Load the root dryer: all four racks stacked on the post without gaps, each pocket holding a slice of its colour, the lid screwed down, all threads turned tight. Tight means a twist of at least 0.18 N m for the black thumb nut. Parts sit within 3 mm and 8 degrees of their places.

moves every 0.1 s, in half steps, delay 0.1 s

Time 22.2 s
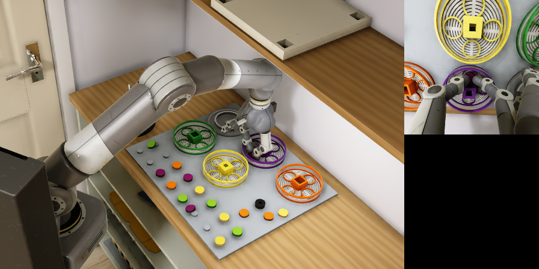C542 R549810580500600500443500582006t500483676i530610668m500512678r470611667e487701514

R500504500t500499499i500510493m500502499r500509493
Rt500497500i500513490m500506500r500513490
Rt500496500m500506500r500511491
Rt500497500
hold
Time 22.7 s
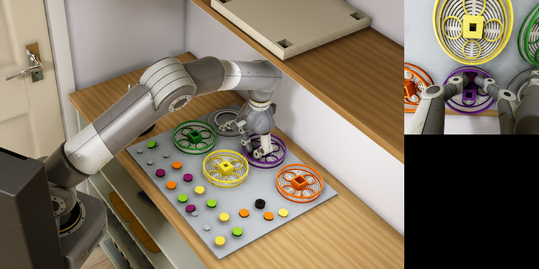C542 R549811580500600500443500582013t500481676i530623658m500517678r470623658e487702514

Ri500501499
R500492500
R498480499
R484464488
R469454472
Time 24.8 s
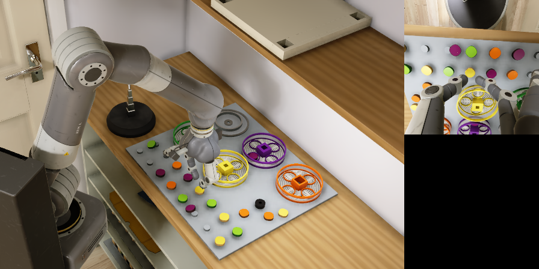C542 R508804543500600500443500582015t500480676i530625657m500518678r470625657e446674497

R500534497t500504500m500496500
R500532500t500505500m500495500
R500522500
R498512499t500505500m500495500
Rt500504500m500495500
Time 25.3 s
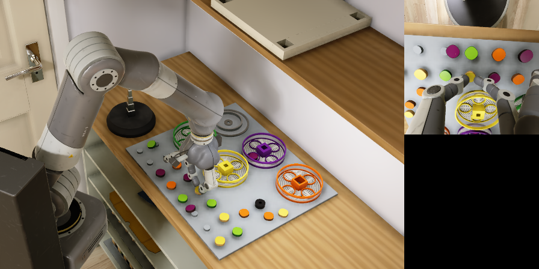C542 R509811543500600500443500582008t500484676i530625657m500515678r470625657e451676496

R497506500t500504500m500494499
Rt500499500m500493499
R498506499m500493499
R498498499t500503499i500499501m500495498r500499501
R500488500t500505498i500495505m500495497r500495505
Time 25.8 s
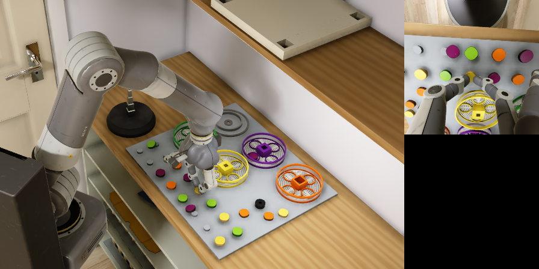C542 R508810543500600500443500582006t500483676i530625657m500512679r470625657e451676496

R504470505i500493506r500493506
R509458514i500494505r500493506
R524462535
R536474555t500504499r500495504
R543492560
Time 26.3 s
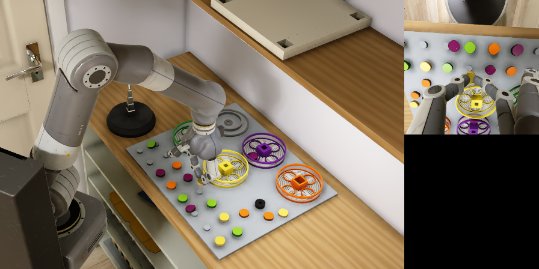C542 R511803547500600500443500582005t500484676i530615665m500513678r470618663e449675497

R537504553i500502498
R524510538
R513512522
R506508509
hold
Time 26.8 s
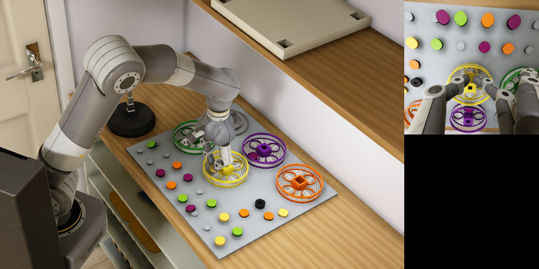C542 R519803558499600499443500582005t500484676i530612667m500513678r470614666e461680501

hold
hold
R499522502
R499540502
R499534502
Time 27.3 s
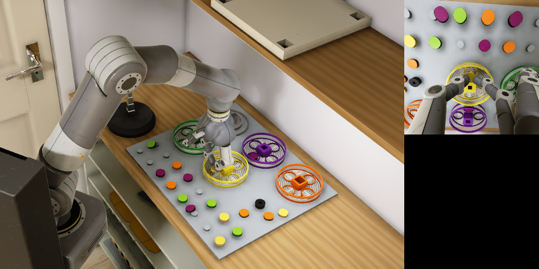C542 R519805559500600500443500582005t500484676i530611668m500513678r470614666e462681501

R500518500
R498510499t500502499m500497499r500503498
Rt500498499i500513490m500502499r500507494
Rt500496500m500505500r500509492
Rt500496500m500506500r500505496
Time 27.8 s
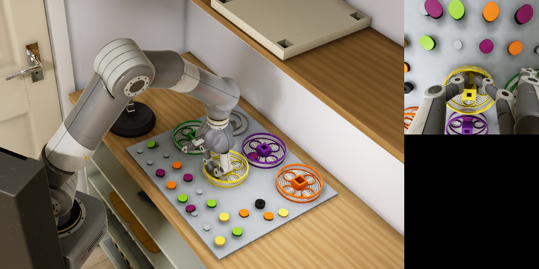C542 R519811559500600500443500582006t500484676i530613667m500513678r470617664e465683502

Ri500508493
Ri500505496m500502500r500505496
R500498500r500505496
R500492500i500501499r500504496
R498482499
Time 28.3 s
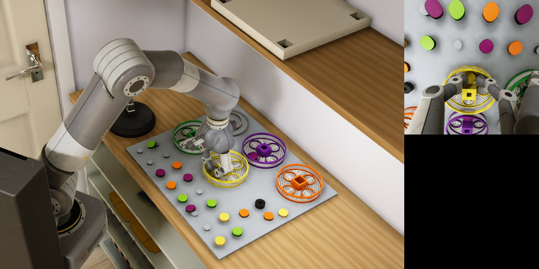C542 R519811559500600500443500582015t500480676i530624657m500518678r470622660e465682502

R492466491r500503497
R483456480r500505496e459478482
R464460461
R448472443r500503497
R440486437
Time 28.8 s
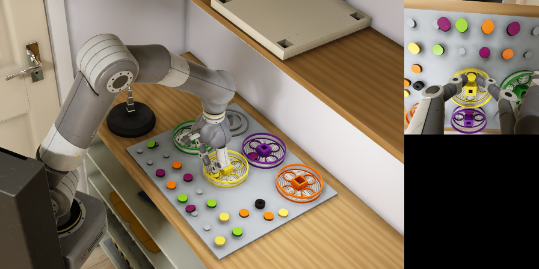C542 R516803556500600500443500582015t500480676i530625657m500518678r470623658e455677498

R439496434
R444506435
R448512443
R464518461
R481520478
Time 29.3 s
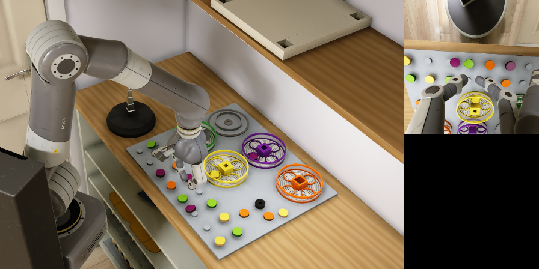C542 R499801537501600500443500582015t500480676i530625657m500518678r470625657e431671499

R493514492
R498504499
hold
hold
R500518500
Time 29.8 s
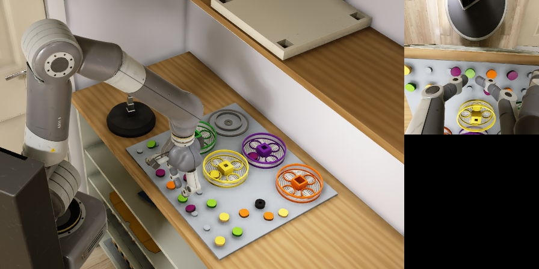C542 R496804534500600500443500582015t500480676i530625657m500518678r470625657e430671499

R500534500t500505500m500496500
R500532500m500495500
R500522500t500505500
R500510500t500506500m500495500
Rt500501500m500495500
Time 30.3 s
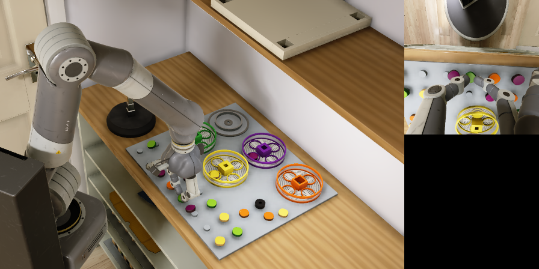C542 R496811534500600500443500582007t500484676i530625657m500515678r470625657e437672497

Rt500499500m500494500
Rt500503499i500498501m500496498r500498501
Ri500496504m500495497r500494506
R500498500i500493506r500493506
R499486502i500492506m500495498r500494505
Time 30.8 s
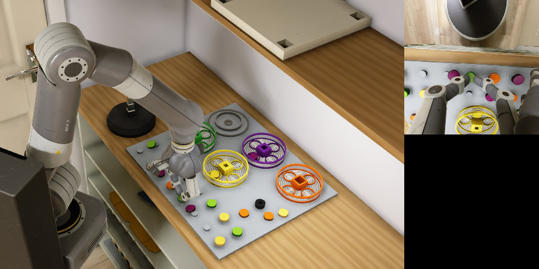C542 R496810534500600500443500582006t500485676i530622659m500514678r470622659e437672497

R499468514r500493505
R500454530i500495504r500494505
R499460557i500496503r500494504
R500472583
R502484594i500497502r500499501
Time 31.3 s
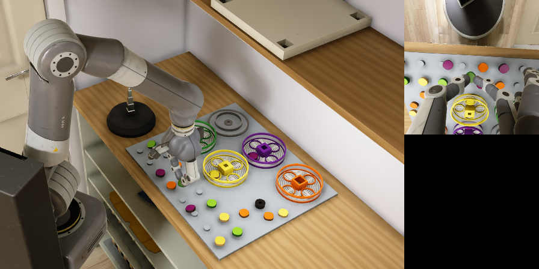C542 R496801544500600500443500582005t500485676i530613666m500513678r470612667e432671499

R501494596i500498501r500499500e562514504
R499500594e568518509
R499500594
R498500596
R499502594
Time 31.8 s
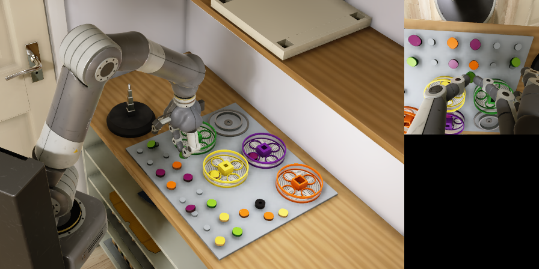C542 R496800568500600499443501582005t500485676i530610668m500513678r470610668e448675503

R500504590
R500508583
R498514559
R499518534
R500512513
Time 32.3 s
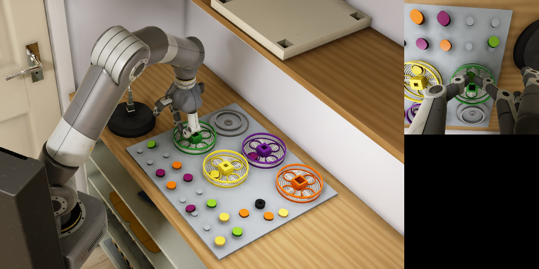C542 R496803592500600499443501582005t500485676i530610668m500513678r470610668e462683514

hold
hold
hold
R499520502
R496538502
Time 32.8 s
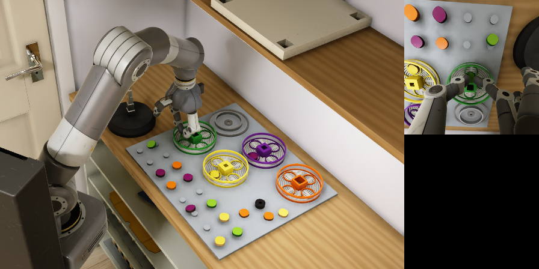C542 R496804593500600500443500582005t500485676i530610668m500513678r470610668e463684515

R497532500
R500518497r500501500
R501510498t500501499i500504498m500498499r500504498
Rt500498499i500510493m500502499r500509494
Rt500495499i500513490m500504500r500512491
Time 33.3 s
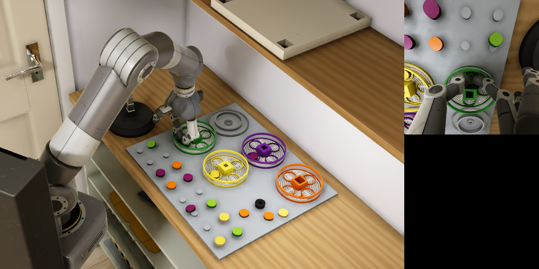C542 R496811593500600500443500582005t500485676i530613666m500513678r470613666e466686517

Rt500495500m500505501r500511491
Rm500504501
Rm500502500
Rr500501499
R498492499
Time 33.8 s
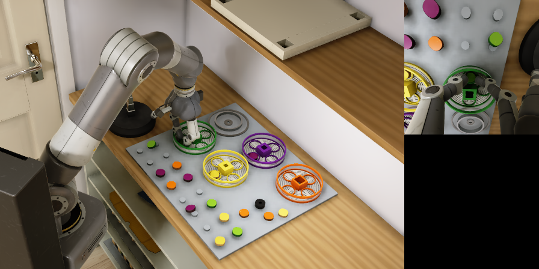C542 R496811593500600500443500582015t500480676i530624657m500518678r470625657e466686517

R500480497
R498466486
R496458469
R489462442
R486472419e443464449
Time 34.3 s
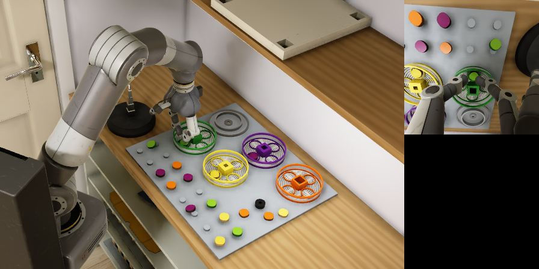C542 R495803588500600500443500582015t500480676i530624657m500518678r470625657e461682513

R486486409
R487494408
R484498408
R484500408
R486506412
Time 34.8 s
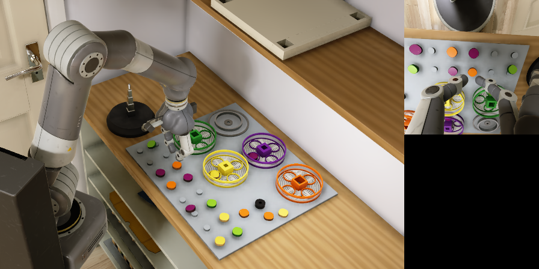C542 R491800565500600500443500582015t500480676i530624657m500518678r470625657e441673502

R487512420
R492518444
R496520469
R498514489
R500504497
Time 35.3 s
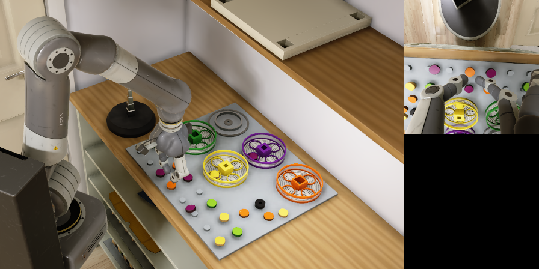C542 R488804547500600500443500582015t500480676i530624657m500518678r470625657e428670501

hold
hold
R500518500
R497536500t500504500m500496500
R500534500t500505500
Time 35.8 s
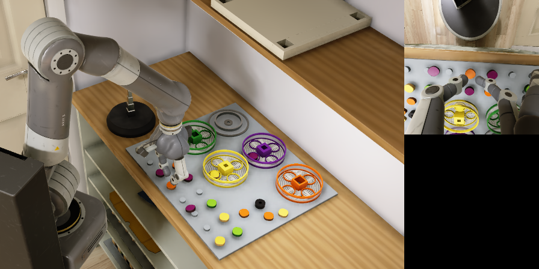C542 R488807547500600500443500582015t500480676i530624657m500518678r470625657e431671500

R500522500t500505500m500496500
Rt500505500m500495500
R497504500t500499500m500499500
Rt500502499i500498502m500496498r500497503
Ri500494505r500493506
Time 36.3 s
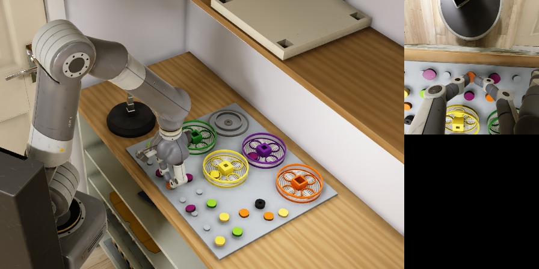C542 R488811547500600500443501582006t500484676i530624657m500514678r470625657e436671500

R500504500r500493506
R500496500i500495504r500493506
R503484500i500494504r500494505
R516466499i500494504
R534452501i500494504r500499500
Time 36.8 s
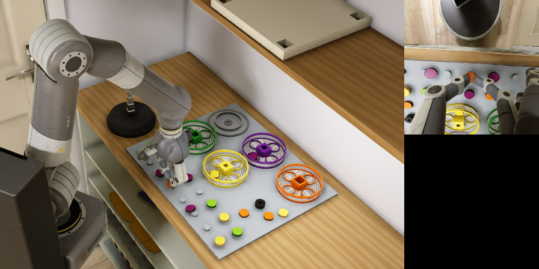C542 R488808547500600500443500582006t500485675i530616664m500514677r470615665e434671500

R564458501i500496503r500501499
R587474501r500500499
R600488500r500496502e584520478
R602494501e590526477
R600498500
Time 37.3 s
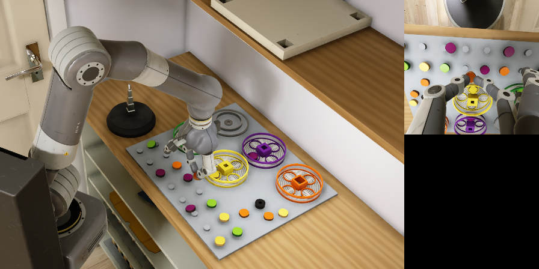C542 R507800547500600500443500582006t500485675i530611668m500514677r470613666e444673497

R600500500
R602500501
R600500500
R600500500
R600500500
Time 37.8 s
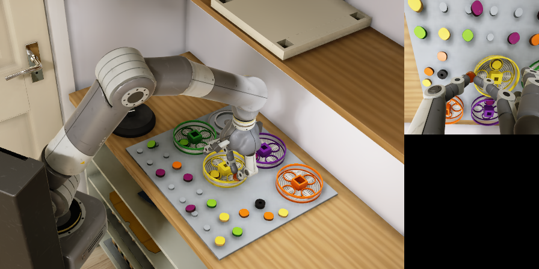C542 R538800546499600500443500582006t500485675i530611668m500514677r470611667e467683495

R600500503
R599500502
R597504501
R590508500
R564516501e542546507
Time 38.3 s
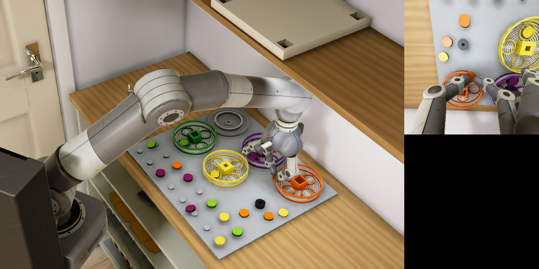C542 R563800546499600500443500582006t500485675i530611668m500514677r470611667e485697497

R537518500
R516510499
R504502501
hold
hold
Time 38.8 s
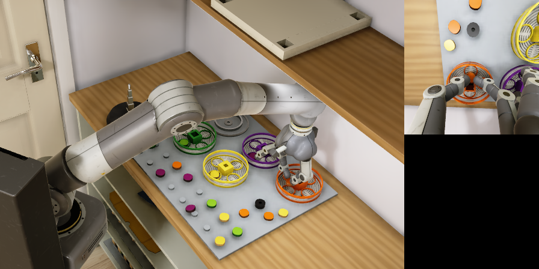C542 R574803546500600500443500582006t500485675i530611668m500514677r470611667e492705499

R497520500
R496540499
R498536499
R500520500m500497499
R497508500t500500499i500503498m500499500r500503498
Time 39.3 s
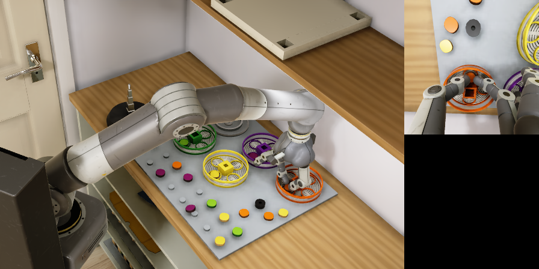C542 R573810546500600500443500582006t500485675i530611668m500514677r470611667e493707499

R498504499t500497500i500510493m500502500r500508495
Rt500495501i500513490m500504501r500510493
Rt500495501i500511491r500510492
Rr500507494
hold
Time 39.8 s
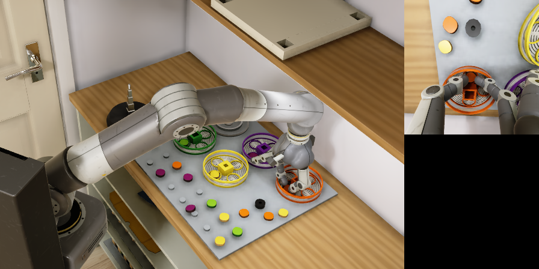C542 R573811546500600500443500582013t500481676i530622660m500517678r470621660e494707499

R500498500i500503497
R500490500
R498480499
R490466490i500504497
R478458479
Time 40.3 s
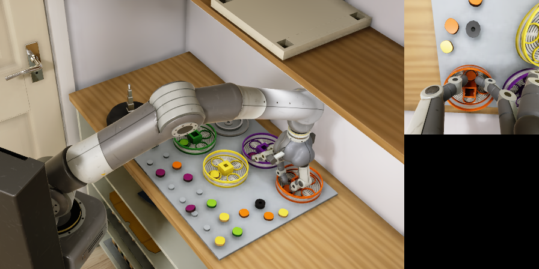C542 R573808546500600500443500582015t500479676i530622659m500518678r470624657e493706499

R460462460i500502498
R445474443
R438484433
R436492432
R435498433e443458462
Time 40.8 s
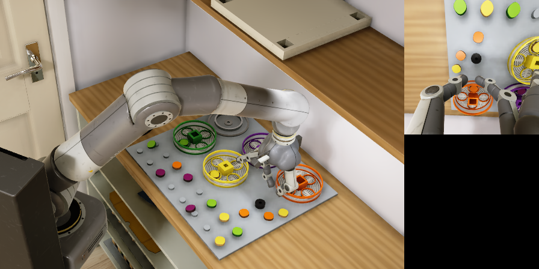C542 R561800534501600500443500582015t500479676i530625657m500518678r470624657e480693491

R437500435
R438500433
R438500433
R440506437
R446512442
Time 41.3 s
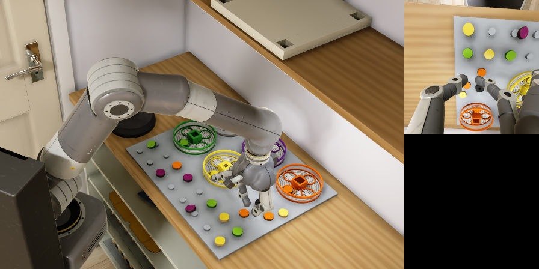C542 R541800513501600500443500582015t500479676i530625657m500518678r470624657e463682483

R463518460
R478520479
R493514492
hold
hold
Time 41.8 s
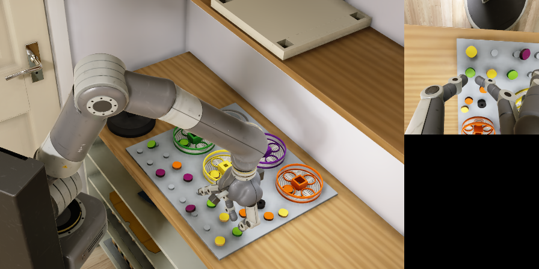C542 R534804506500600500443500582015t500479676i530625657m500518678r470624657e456679482

R498516499
R497534498t500505500m500495500
R498534499t500506500
R500522500m500494500
R499510502t500506500m500494500
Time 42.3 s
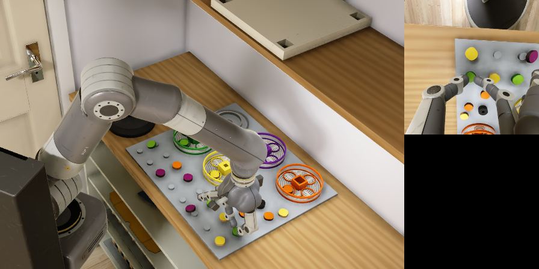C542 R534810505500600500443500582007t500483676i530625657m500514678r470624657e459680481

Rt500501500m500499500
Rt500503499i500497503m500495498r500498502
Rt500503498i500493506m500495497r500494505
Rr500493506
R499496502r500492506
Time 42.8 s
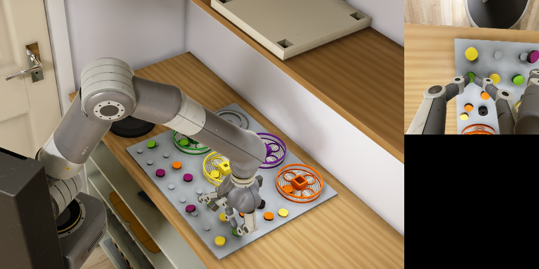C542 R534810505500600500443501582006t500484676i530621661m500513678r470621660e460680481

R498484503i500495503r500492506
R497464518i500495504
R492452537i500495504r500496503
R485458566i500496503r500497502
R480474590e492494524
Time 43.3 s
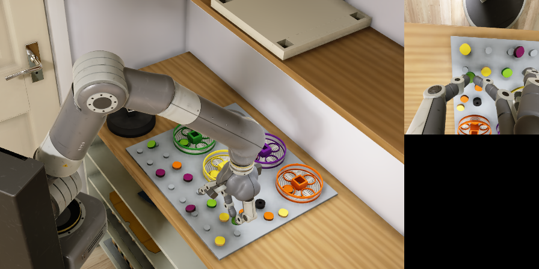C542 R532803511500600500443500582005t500484676i530614666m500513678r470612667e456678484

R477488600i500499500e503500522
R478496599i500499500e511502526
R477498600e517504528
R476500602e520508527
R477500603
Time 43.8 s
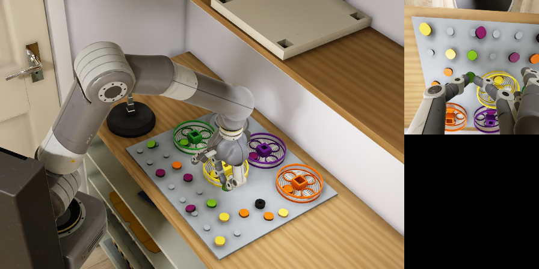C542 R526800539500600499443501582005t500484676i530610668m500513678r470611668e457678491

R479500602
R477500600
R477500600
R477500600
R477500600
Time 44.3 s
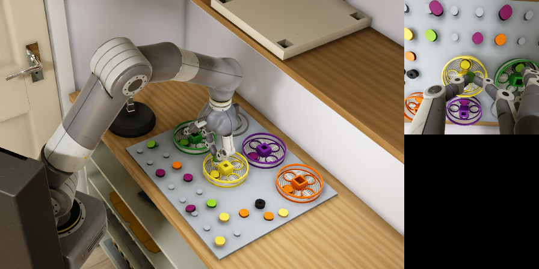C542 R520800568500600499443501582005t500484676i530610668m500513678r470611668e464682501

R476500602
R476500602
R478504599
R480508590
R485514566e522526537
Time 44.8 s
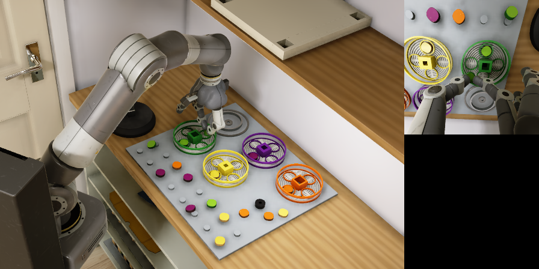C542 R514801596500600499443501582005t500484676i530610668m500513678r470611668e471689516

R492518541
R497512518
hold
hold
hold
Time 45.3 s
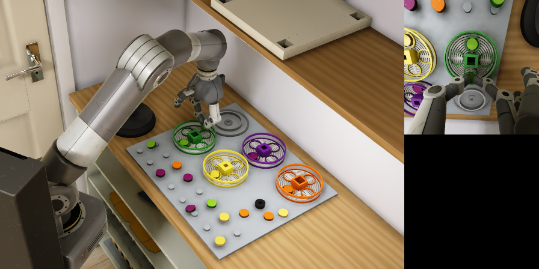C542 R512803604500600499443500582005t500484676i530610668m500513678r470611668e475693523

hold
R500500500
R500512500
R499532502
R499538502
R499528502500498500500
